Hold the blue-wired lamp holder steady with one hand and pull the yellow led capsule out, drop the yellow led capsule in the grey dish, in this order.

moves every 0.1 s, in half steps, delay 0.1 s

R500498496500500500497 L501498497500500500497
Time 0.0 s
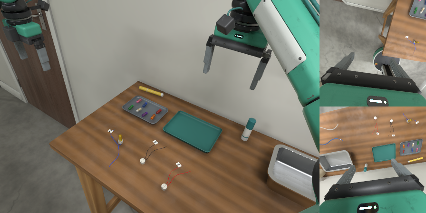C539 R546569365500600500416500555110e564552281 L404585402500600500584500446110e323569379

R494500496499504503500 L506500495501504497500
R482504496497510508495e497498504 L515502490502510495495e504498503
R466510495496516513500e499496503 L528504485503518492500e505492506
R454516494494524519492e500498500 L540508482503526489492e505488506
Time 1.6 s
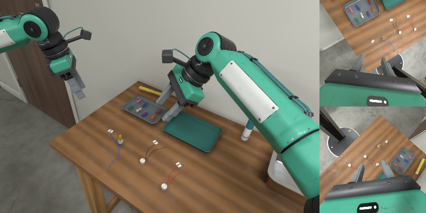C539 R503600365446584503478482596053e567569277 L446602385533594497523489403053e340580386

R445562503494530523500 L560538472506532486500
R448560504494528523500 L555540472506530486500
R451562505492530524500 L553544473505530484500
R452562507492530524500 L551548476503532485500e521534498
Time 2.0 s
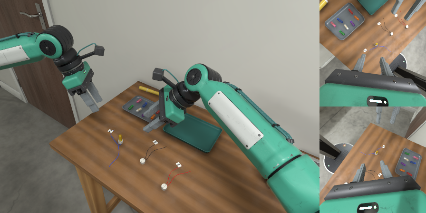C539 R492614366434574512502486599045e566580275 L458611380542591492500491400045e346587386

R454560508494530523500 L543548478503532485500e521530496
R460554509494530523500 L536544482505530484500
R469542509494530523500 L528538484506530486500
R475534508494528523500 L520532487506530486500
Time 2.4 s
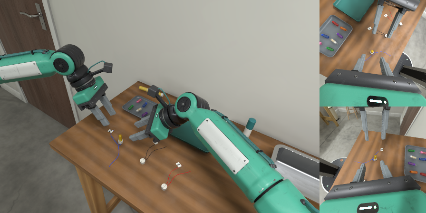C539 R483625368426563523525493597045e565591272 L466620377548586484477496403045e349593385

R481526507495526521500 L514526488504528487500
R485520506496520518500 L510520493502520490500
R490510503498512510500 L506510495502512495500
R496504500500506504500 L503504496501506497500
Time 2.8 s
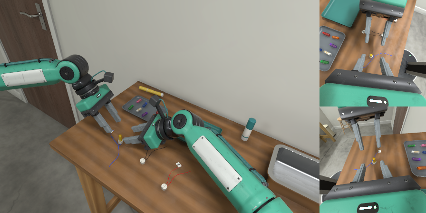C539 R480630370423555532539500592045e564598268 L469625375551583478462500408045e349596384

hold
hold
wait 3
R498496496 L498496496
hold
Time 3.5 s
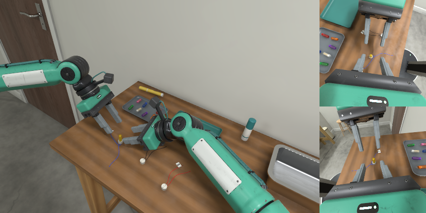C539 R480630370423554533540500592045e564598268 L469625375551583478461500408045e349596384

L500496496
hold
hold
R490508503 L499502498500500500497
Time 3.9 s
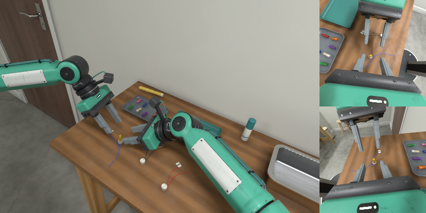C539 R480630370423554533540500592045e564598268 L469625375551583478461500408045e349596384

R480520508 L500506500500500500493
R471532513 L500512500
R470536516500500500483 L503516501500500500493
R471536513 L506522499
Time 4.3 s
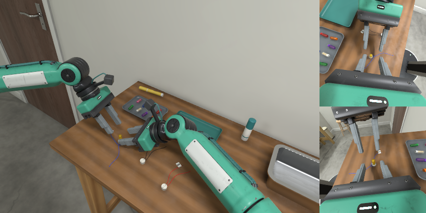C539 R475636373423554533539500592032e560602272 L469628375551583478461500408031e349597383

R478530509e482512518 L508524498500500500494
R485524506 L509524495
R490516503500500500496 L511524495
L510522493
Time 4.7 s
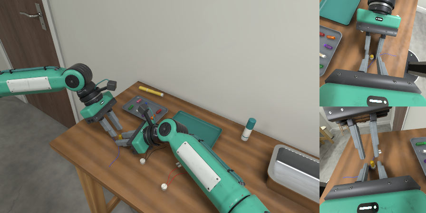C539 R471641374423554533539500592024e557604274 L471633375551583478461500408025e350600383

R499500498500500500476 L510516493
L508510494
L507508496
hold
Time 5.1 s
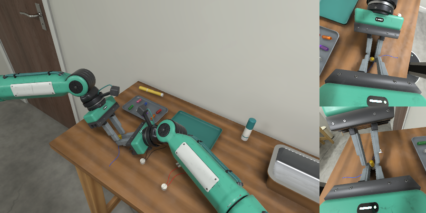C539 R471642375423554533539500592016e557604274 L473636374551583478461500408025e352602382

hold
hold
L499498498502500499475
hold
hold
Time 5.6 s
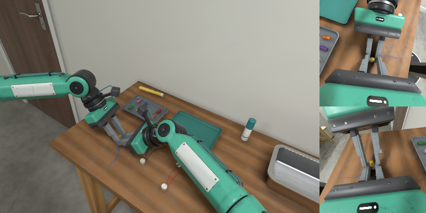C539 R471642375423554533539500592016e557604274 L473636374552583478461500408013e352602382

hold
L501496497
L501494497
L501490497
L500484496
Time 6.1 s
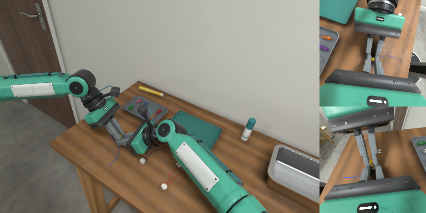C539 R471641375423554533539500592016e557604274 L473636374551583478461500408010e352602382

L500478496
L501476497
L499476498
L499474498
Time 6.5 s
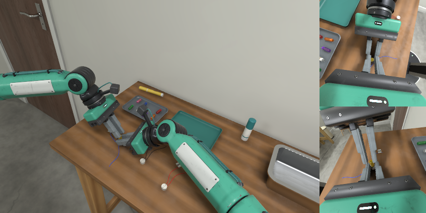C539 R471642374423554533539500592016e557604274 L473632374552583478461500408012e352600383

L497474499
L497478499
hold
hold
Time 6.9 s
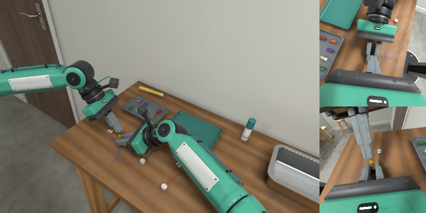C539 R471642374423554533539500592016e557604274 L472628374552583478461500408000e352599384

L499498498500500500526
hold
hold
hold
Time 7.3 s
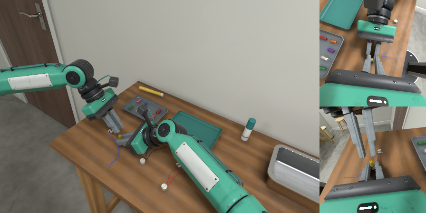C539 R471642375423554533539500592016e557604274 L472628374552583478461500408026e352599384

hold
L501506497
L502518499
L502532499
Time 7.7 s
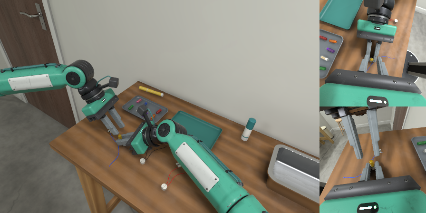C539 R471642374423554533539500592016e557604274 L472629374552583478461500408026e352599383

L502538499500500500497
L501534497
L499526498
L499516498
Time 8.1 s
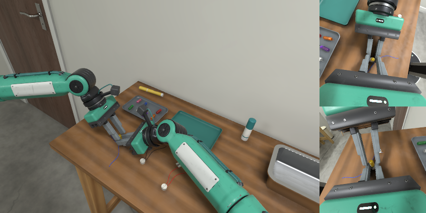C539 R471642375423554533539500592016e557604274 L473636374552583478461500408023e352602382

hold
hold
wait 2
L502500499500500500477
hold
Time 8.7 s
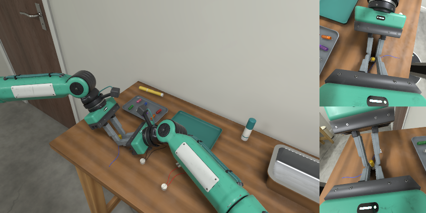C539 R471642374423555533539500592015e557604274 L473637374552583478460500408023e352602382

hold
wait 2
L502498499
L501496497
L501492497
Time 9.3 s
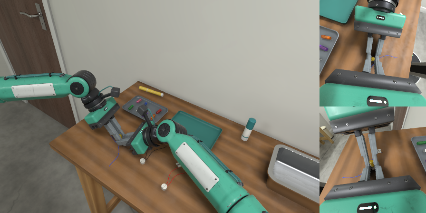C539 R471642375423554533539500592016e557604274 L473637374551583478460500408010e352602382

L502490499
L502488499
L502486499
L501484497
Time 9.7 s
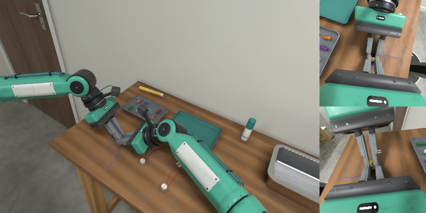C539 R471641375423554533539500592016e557604274 L473636375551583478461500408010e352602382

L501482497
hold
hold
hold
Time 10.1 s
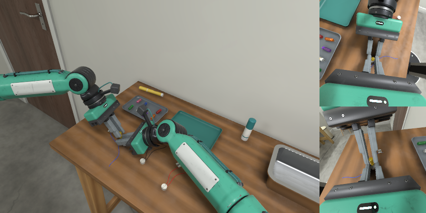C539 R471642374423554533539500592016e557604274 L473634375552583478461500408010e352601382

L499488498
L499478498
L497470499
R501498497500500500515 L498468501501500502500
R501498497500500500511 L504476512504502507500
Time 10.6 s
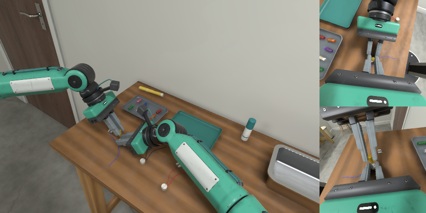C539 R471642374423554533539500592016e557604274 L473629375552583478461500408010e352599383

R501496497 L514486522509504513500
R506488495 L526492538514508522500
R514478488 L535492552519510528500
R527468477 L539494559521510532500
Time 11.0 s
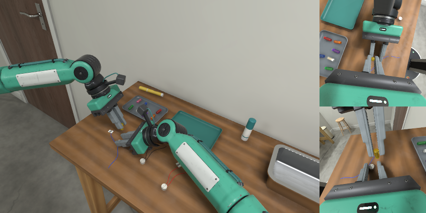C539 R472640374423554533539501592027e558603273 L476627381541589482457501410010e365595388

R536462466500500500533 L539498559524510533500
R548456453 L537500560523510531500
R558454443500500500540 L537500560523510531500
R565456438500500500540 L537504560523510531500e596456503
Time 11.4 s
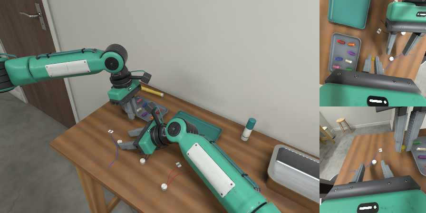C539 R480632367423554533540500592070e566599263 L484627394518598493449504414010e384587391

R565460438500498500531 L537508560523512531500
R564462436e533474429 L537512560523512531500
R562464437e531474428 L537514560523510531500
R554466443e524478436 L535518560523510531500
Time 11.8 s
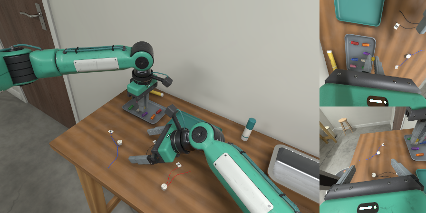C539 R494624354423555533539500592110e573593248 L492629406496600508441504419010e404579389

R543474453e516484447 L534522557523512531500
R532480466500500500500e509490461 L526526550523512531500
R523486475e507492474 L518524540522512529500
R511492486 L510522529519510524500
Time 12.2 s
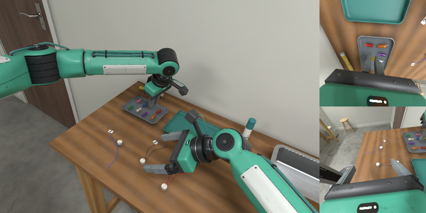C539 R503619345423554533540500592110e576590238 L499633417474594523435501424010e423575382

L505516518515508517500
R496498500 L500510509509504509500
hold
L497500499
